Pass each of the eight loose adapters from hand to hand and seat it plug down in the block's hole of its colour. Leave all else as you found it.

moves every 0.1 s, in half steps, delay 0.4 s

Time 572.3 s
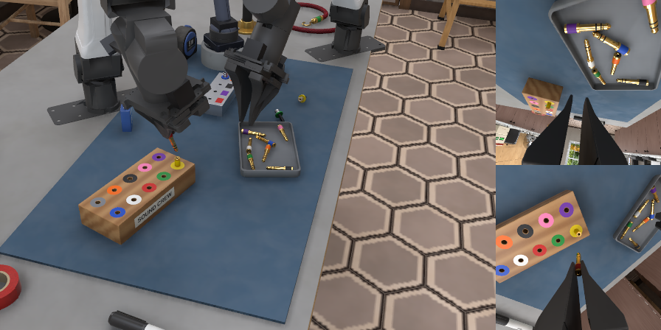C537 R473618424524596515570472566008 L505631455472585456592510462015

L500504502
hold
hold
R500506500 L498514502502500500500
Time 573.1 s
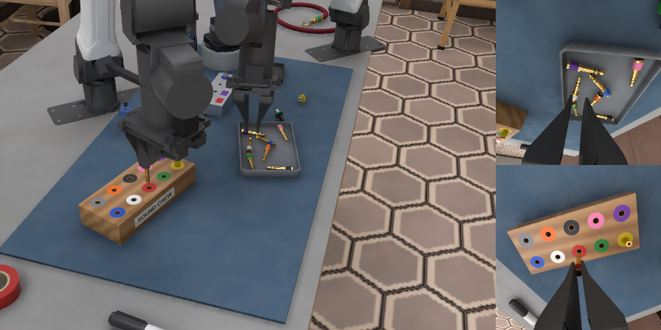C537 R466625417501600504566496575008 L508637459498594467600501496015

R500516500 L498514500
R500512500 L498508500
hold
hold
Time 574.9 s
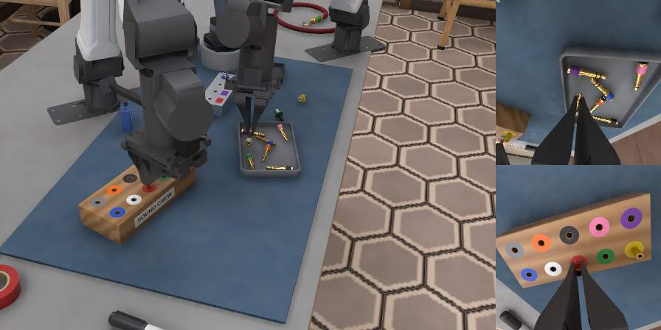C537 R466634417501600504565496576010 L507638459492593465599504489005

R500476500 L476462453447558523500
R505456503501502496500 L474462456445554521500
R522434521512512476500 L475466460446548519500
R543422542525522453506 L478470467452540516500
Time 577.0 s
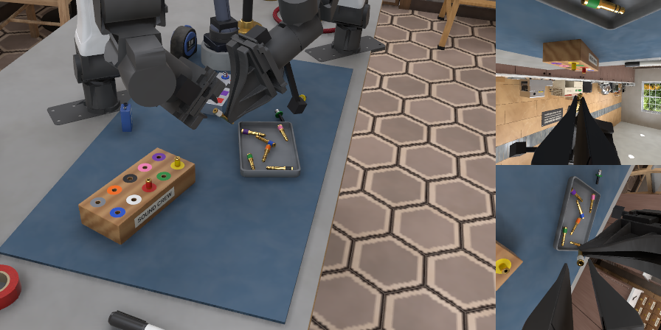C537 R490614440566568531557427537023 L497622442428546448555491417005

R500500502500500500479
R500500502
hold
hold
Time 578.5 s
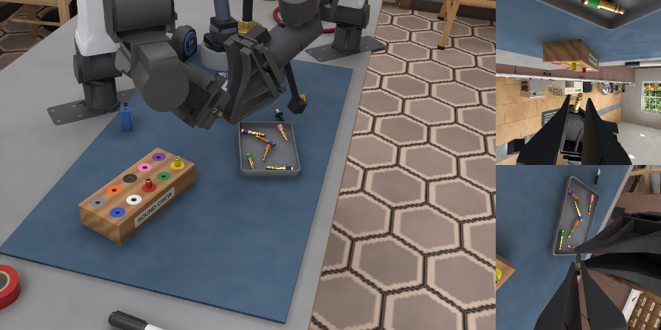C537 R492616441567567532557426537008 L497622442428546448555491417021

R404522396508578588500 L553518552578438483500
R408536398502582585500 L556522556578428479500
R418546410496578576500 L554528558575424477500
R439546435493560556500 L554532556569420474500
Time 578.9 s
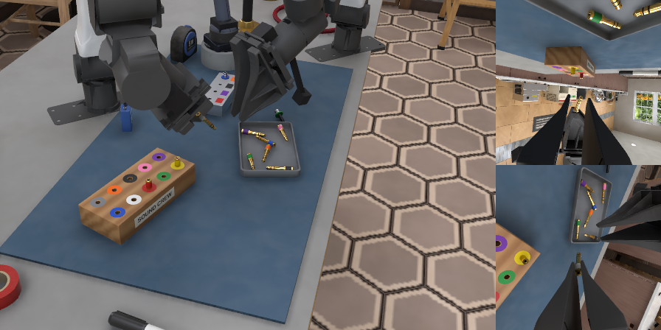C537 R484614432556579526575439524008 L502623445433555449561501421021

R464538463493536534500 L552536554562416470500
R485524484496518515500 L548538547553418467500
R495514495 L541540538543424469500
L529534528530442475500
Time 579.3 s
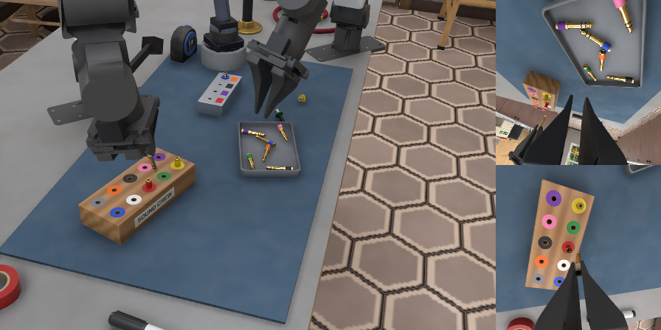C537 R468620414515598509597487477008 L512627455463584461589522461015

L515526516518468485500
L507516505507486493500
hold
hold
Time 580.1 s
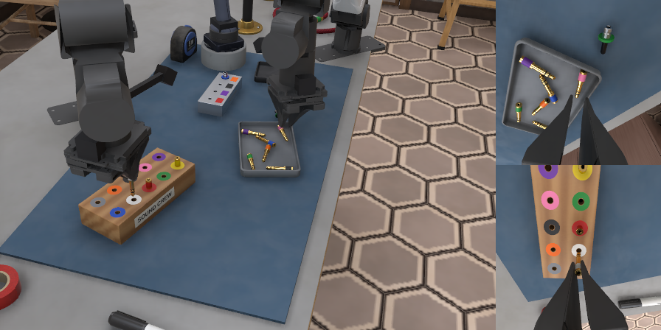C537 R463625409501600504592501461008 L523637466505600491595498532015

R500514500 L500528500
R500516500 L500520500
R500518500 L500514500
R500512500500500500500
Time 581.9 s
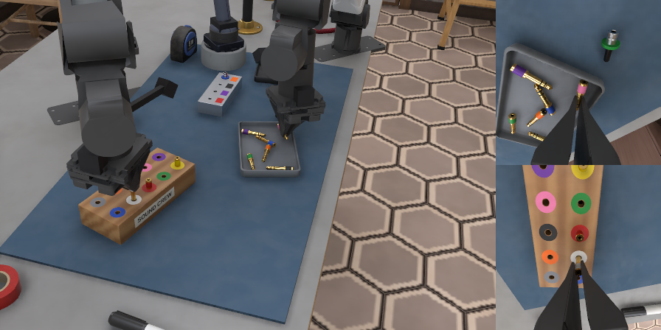C537 R463631409501600504592500461008 L523642466504600492595499532005

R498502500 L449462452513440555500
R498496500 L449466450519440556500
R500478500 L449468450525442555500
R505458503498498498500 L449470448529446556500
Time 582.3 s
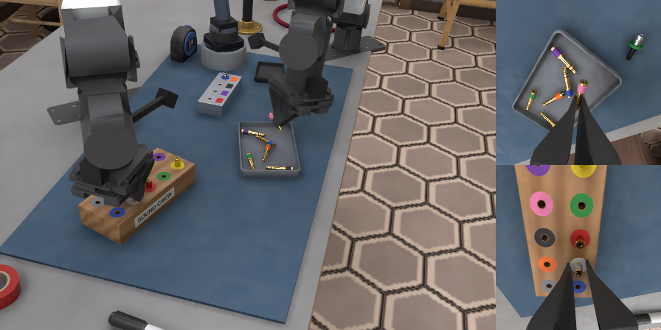C537 R463635409502600504592500461019 L518634462485599494583516553006

R518442523492492491500 L451470447533448555500
R536436549487486480506 L449472450537452555500
R557434576483480470500 L454474455536458549500
R568438592480476465500 L461478460533466541500
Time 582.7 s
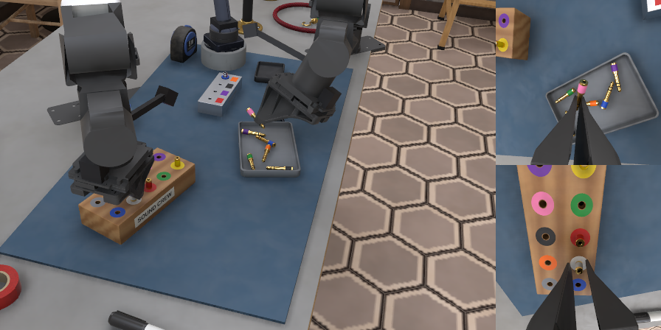C537 R463633409502600504592500461019 L508628453453588494547530583005

R575444601480474463500 L473484472525476530500
R578452603480474465500 L485492482517486519500
R574462595482476466500 L492498491510494511500
R568474582485480472500
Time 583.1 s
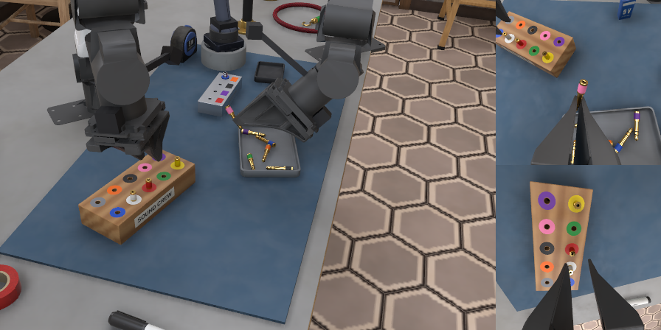C537 R471621419516599496594484471025 L499623444428569495511519598005

R552490556491488481500
R533502531 L500498498
R516506514
hold
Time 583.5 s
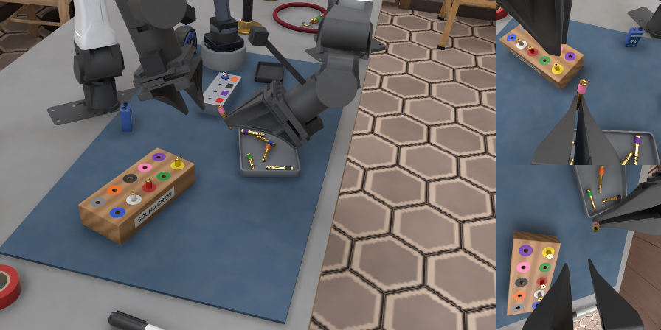C537 R485613437539591488591460490025 L497621441421561495501509600005

hold
R500500500498500500500
hold
R502502498
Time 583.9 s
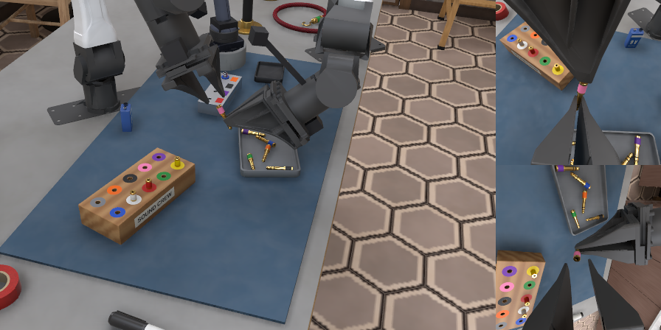C537 R491612443545589488589454494025 L497621441421561495501510600005

R506514499500500498500
R510526498499500496500
R512528498
R512522498
R508514499
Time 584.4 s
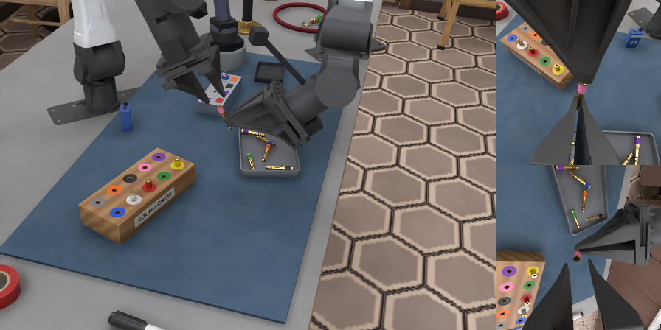C537 R491613443545588487589454495025 L497621441421561495501510600005

hold
hold
R500500500500502500475
hold
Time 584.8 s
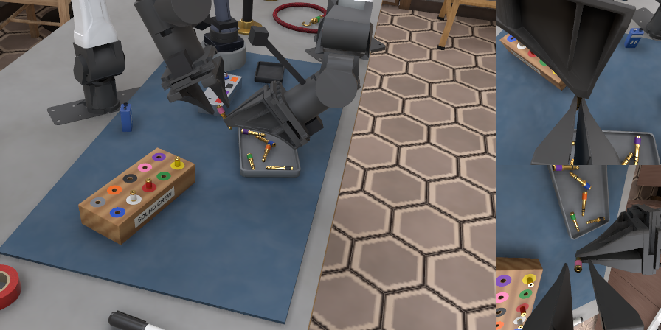C537 R493617443546588487588453495025 L497621441421561495501510600005

hold
hold
hold
hold
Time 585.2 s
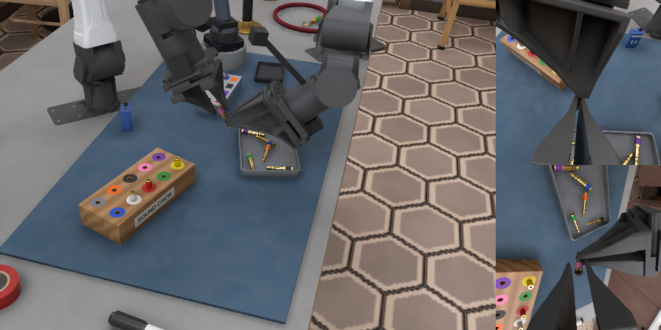C537 R493618443546588487588453495009 L497621441421561495501510600005

L500500500500498500517
hold
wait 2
R493494497500502500500 L504498499
R481484495504508501500 L511498502
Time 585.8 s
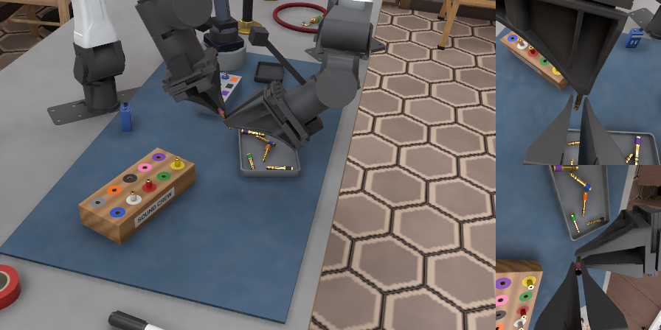C537 R493618443546588487588453495008 L496621441421561495501510600022

R462480490513524508500 L517502507487510492500
R442482479527550516500 L526510510460526476500
R428490469538574522500 L531516513435544462497
R421500460543588525500 L533524515423554452500
R420514456541596528500 L535526515424560446500
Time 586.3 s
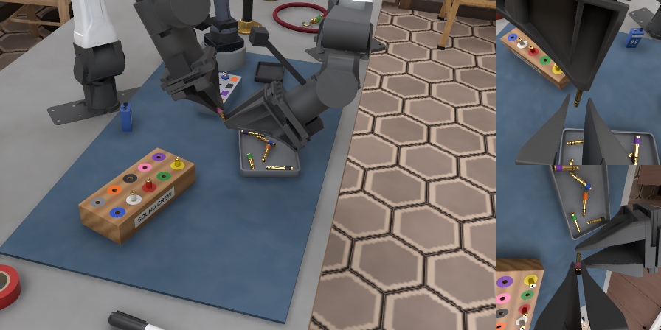C537 R492617442546588487588453492008 L497621441421561495500510600022

R422526456537596530500 L533528515430564443500
R431536461531592529500 L531530515437568439500
R442542467525584528500 L533530517445572436500
R460540478518562523500 L531530517452574433500
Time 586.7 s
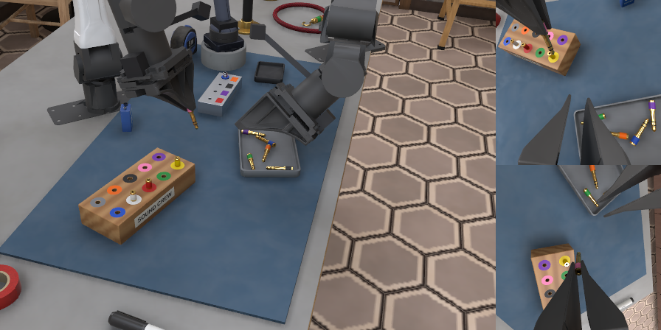C537 R479615437529595491580471448008 L502624443433573488528540587019

R478532489510536514500 L529532517460576430500
R491520497505516505500 L525528514467574433500
L520524509476568439500
L513520508484550454500
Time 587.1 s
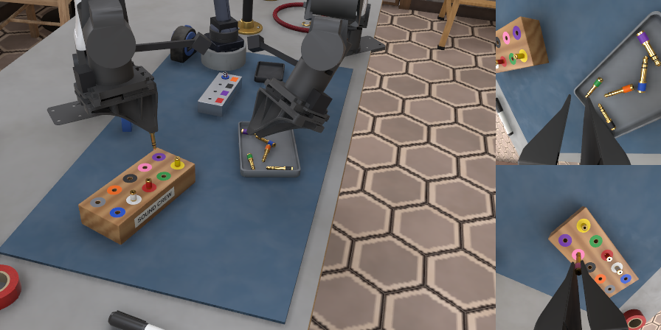C537 R468620430509600499544495411008 L507629445454586478571550550019

R498502498 L507516507494526475500
L505512505498510490500
hold
hold
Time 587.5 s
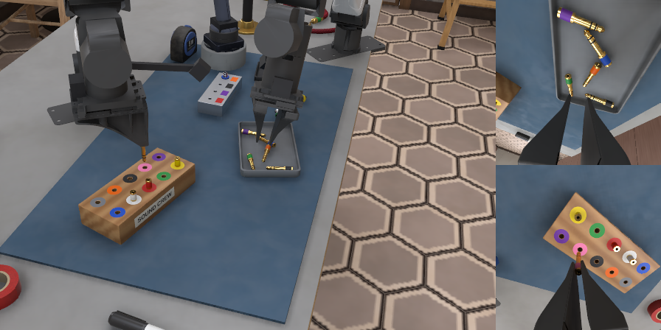C537 R464625428501600505523504403008 L513635448485594469599513493019

hold
R500506498 L500510500
R500512498 L498522500
R500516498 L500528500
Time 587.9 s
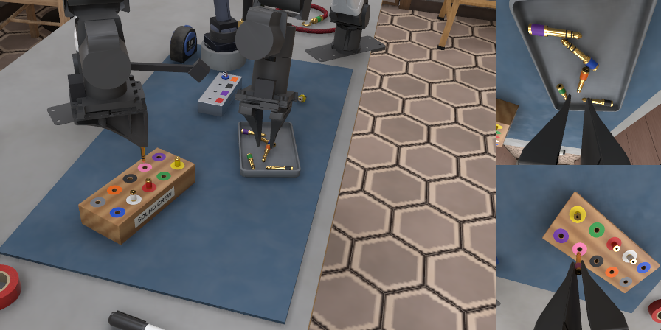C537 R463625428501600505523504403008 L514638449492594468598502481019

R500516500 L502526500
R500518500 L500520500
R500518500 L500512500
R500514502
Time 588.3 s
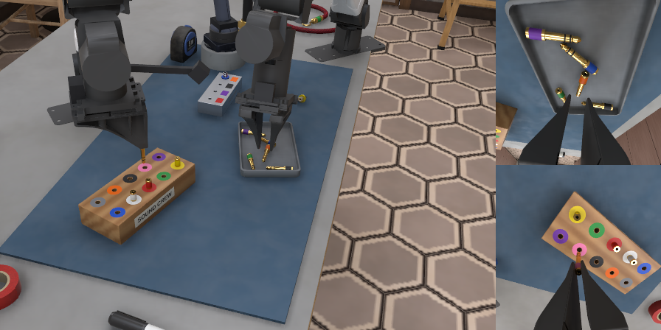C537 R463626428501600505523504403008 L513640449492594468598502480019

hold
hold
L502504498500500498481
hold
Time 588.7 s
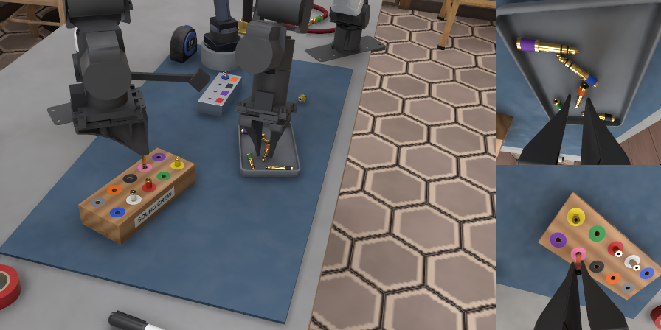C537 R464629428502600504523504403008 L514643449492594468598502481019

hold
hold
hold
L502504500
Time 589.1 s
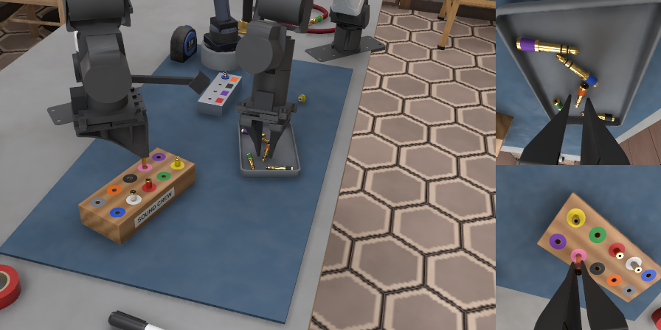C537 R464630428502600504523504403008 L513643449492594468598502480008

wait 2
R498514502 L504484499
R498526502500500502500 L504466497501496504500
R498530502 L495458495508474521500
R498526500500500502511 L485458492517448544500
R498516500 L474456488527426563500
L465458485534416571500
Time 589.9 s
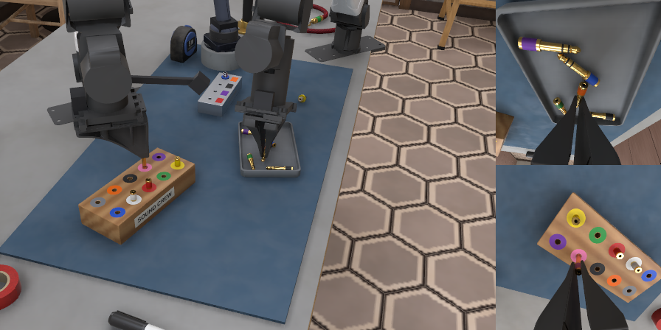C537 R464630428502600504523504403008 L514642449492594468598502480005

R500500500 L460458480544412572500
R500496500 L462458476552414570500
R500478500 L462460476560416567500
R503456504498496500500 L460462476567420564500
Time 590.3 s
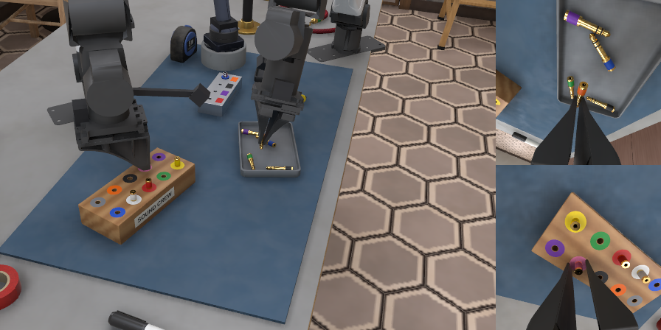C537 R464635428501600504523504403019 L511635448478594473596525509005

R523432518487470492500 L462468480568430556500
R546418535475442484506 L467474483564444546500
R574414553462418478500 L478482489548462533500
R592418564455408475500 L485488492530476519500
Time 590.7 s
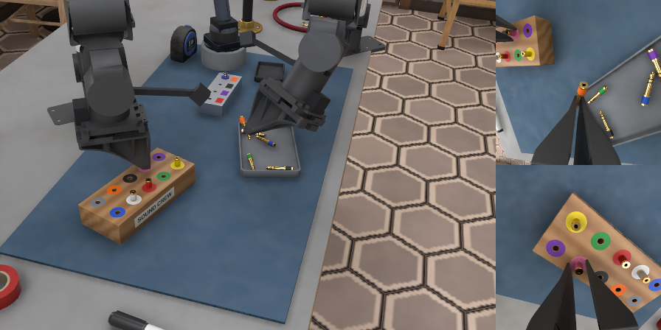C537 R464634428501600505523504403019 L504627445449584481555549568005

R602436564456412479500 L491494495514488510500
R599460557461424482500
R571488535472450490500
R541506516485474494500
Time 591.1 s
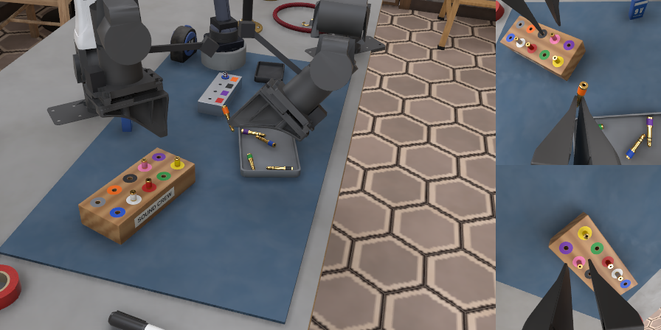C537 R472620433511599492552487415025 L498622442430571490511525596005

R517512503
hold
hold
hold
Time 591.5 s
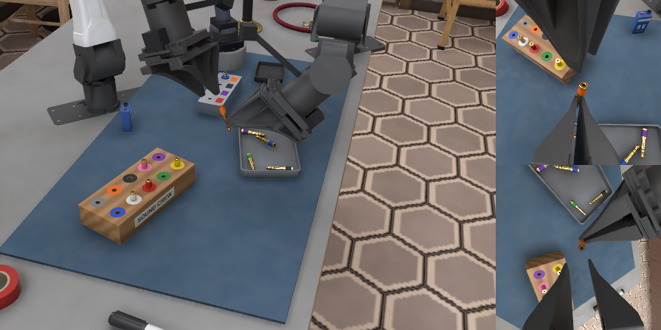C537 R489611443531592478581462456025 L497622441428569490505519598005

R506516497
R509530494500498498496
R511534492
R511526494
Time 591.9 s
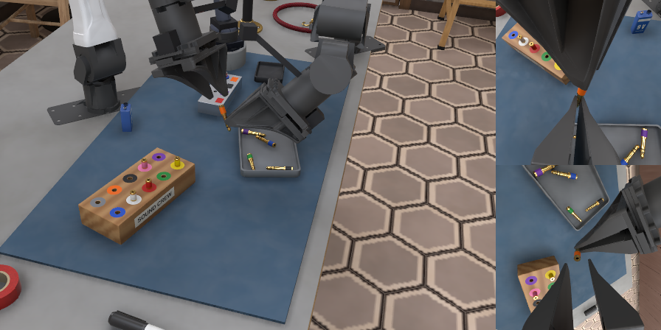C537 R491613444532592477583461460025 L497622441428569490505519598005

R505516495
hold
hold
R502500500500500498479
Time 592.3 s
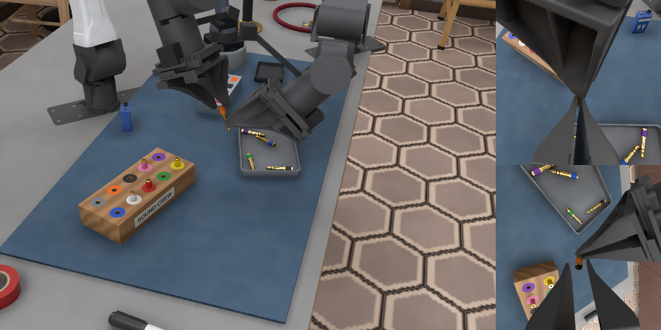C537 R493617443533591477583460460021 L497622441428569490505519598005

hold
R500502502500500500500
hold
hold
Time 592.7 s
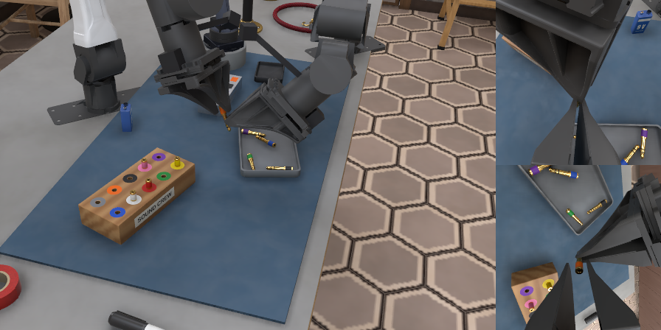C537 R493619443533591477582460460017 L497622441428569490505519598005

R500500500
hold
hold
L500496500500500502516
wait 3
R491494495502500502500 L505494503500500498500
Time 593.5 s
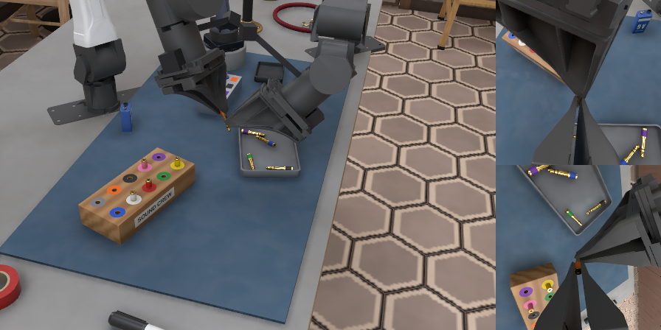C537 R493619443534591477582459460008 L497622441428569490505519598006

R476484490503500504500 L516490510497502492500
R453478475504500510500 L528498522490508473500
R428480457509498517500 L539512538479516445500
R411488440514496524500 L545526549473524421494
R401500431517494528500 L544536556473530407500
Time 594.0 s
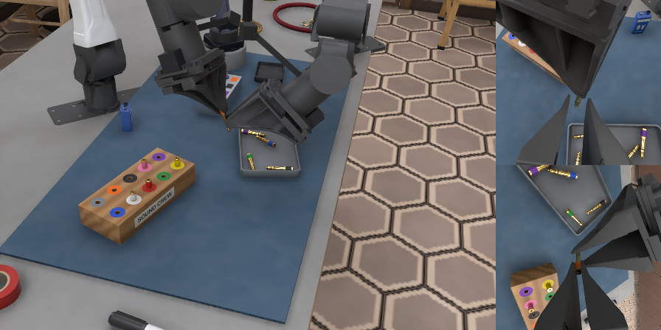C537 R493618442534591477582460460008 L497621441428569490505519598021

R399512426521494527500 L542544558476534401500
R398522424522494525500 L540548558479536398500
R407530428524494522500 L537548551486534403500
R421538438522494521500 L530544544490530413500
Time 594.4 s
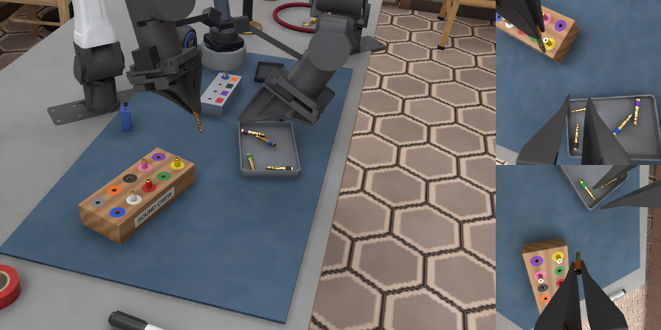C537 R481615435524595482586470459008 L503623447451586486520526594021

R444540455517496515500 L521534531493522434500
R467536473510498509500 L513524518497512460500
R486526486505498503500 L508516511
L503508506501502494500
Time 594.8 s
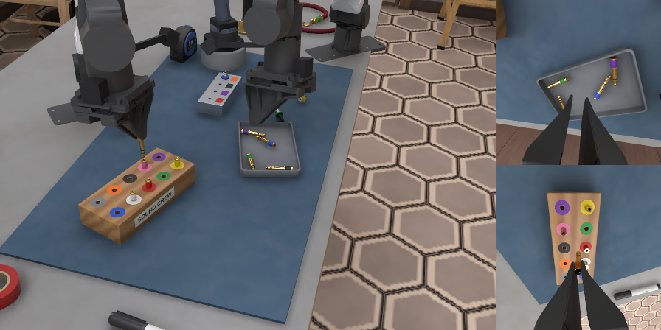C537 R463618420508600495591491459008 L511632457509597477555514583015

hold
hold
hold
R498506500 L502514502
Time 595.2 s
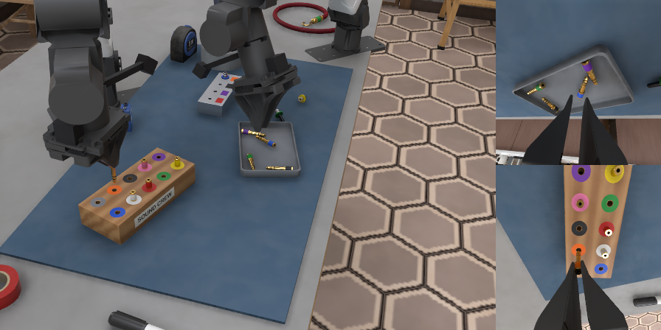C537 R455625414501600503592500461008 L513637461535589472565498576015

R498512498 L502524502500500498500
R500514500 L500528500
R500514500 L502524498
R498518500 L502520498
R498520500
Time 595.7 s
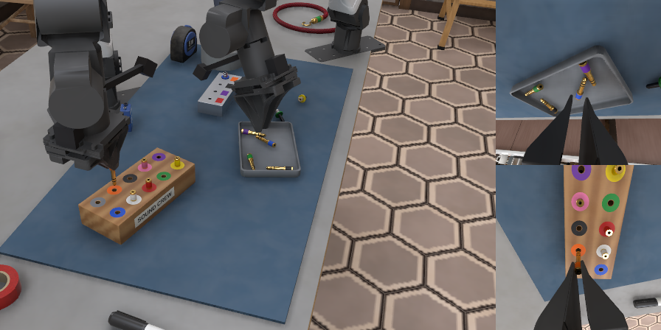C537 R455625414501600504592500461008 L513638461536589472565498576015

R498514502500500502500 L500506498
R500506502
L500504500
L500504500500500500485
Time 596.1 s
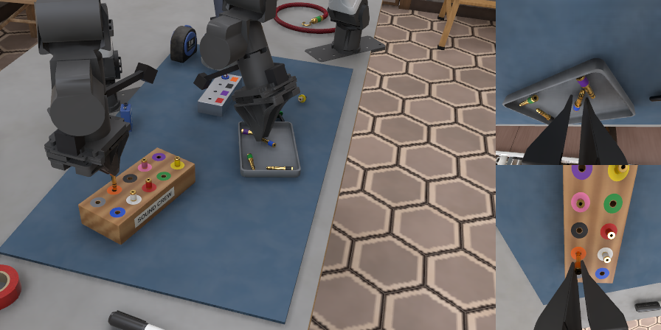C537 R455628414501600503592500461008 L514642461536589472565497576015

hold
hold
hold
hold
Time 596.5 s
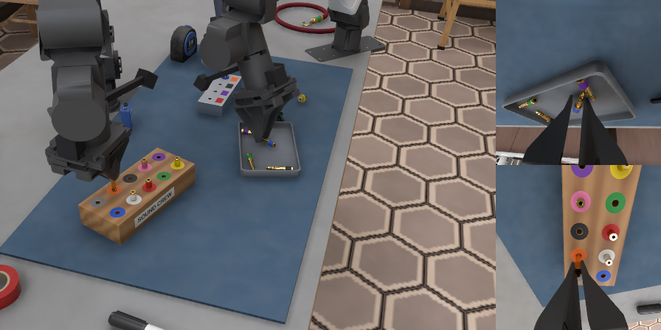C537 R455630414500600503592501461008 L513643461536589472565497576015

hold
R498514500 L502484500
R498526500502500498500 L502466498500504500500
R498528500 L493460493502530510500
R500524502500500500511 L486462486503562520500
L480464475498588525500
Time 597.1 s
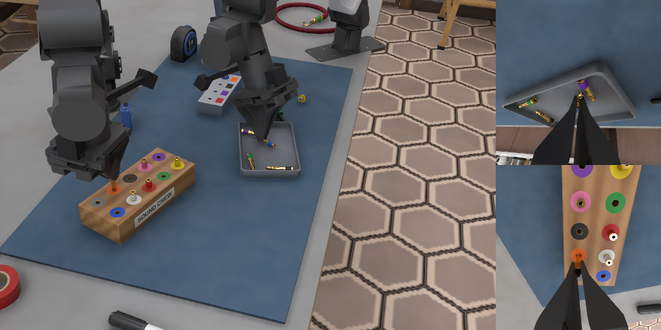C537 R455630414500600503592501461008 L514643461536589472565498576005

L476464467488602526500
L474464464478606524500
R500496500 L471464462469606521500
R500478500 L471466460459602519500
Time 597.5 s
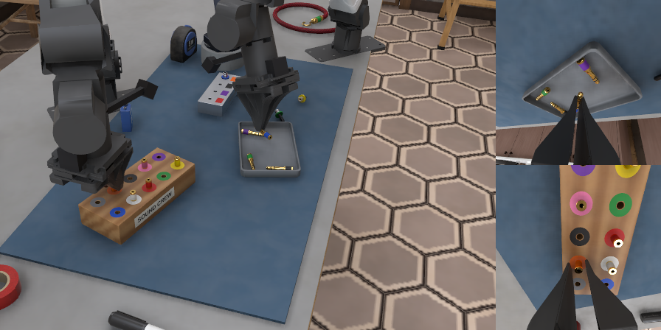C537 R455634414501600503592500461019 L512636460521592467582502558005

R505460503501496496500 L471466460448598517500
R525444518504478477500 L469466460438594516500
R551438540509456456506 L471464460431586513500
R576438556510438438500 L474466466431574511500
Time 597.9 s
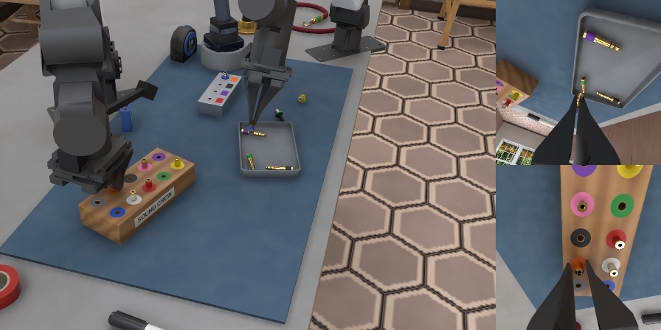C537 R455635414501600503592501461019 L508631454484588455598518501005

R592438566506430426500 L477470471437558510500
R603442572501430419500 L482478479453540508500
R605446574494432416500 L490486487468524505500
R597458569489442421500 L495492493482512503500
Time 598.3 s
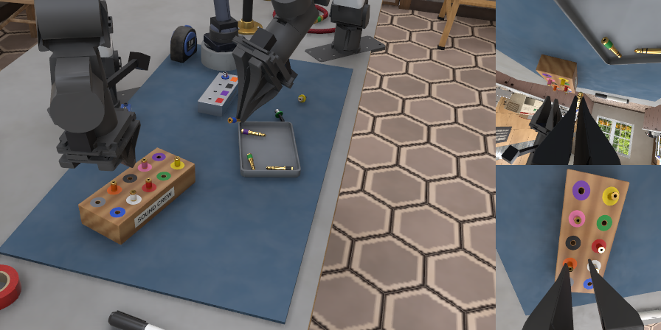C537 R461624419518598509596484478025 L502624446441562448573513433005

R582470557489454431500
R559486541491472457500 L500496498
R536496524
R518502511499496494500
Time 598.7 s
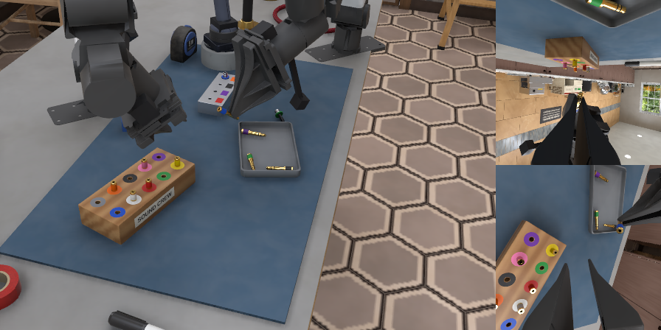C537 R480614432557578527576438519025 L499621443426544449554494416005

L500498500
hold
hold
R509508505502500498500
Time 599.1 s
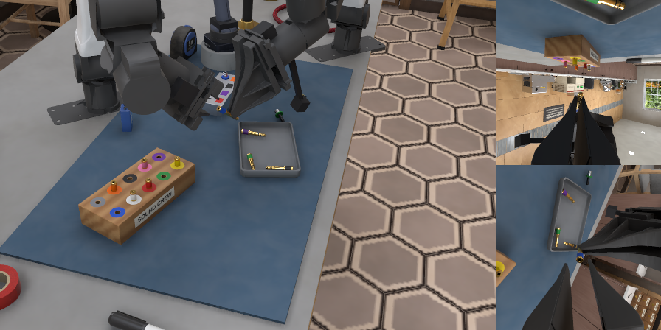C537 R490611439570563534554423533025 L499620442426543449554493416005

R517518507503498495492
R520518509503498495500
R516514510
R509508507
hold
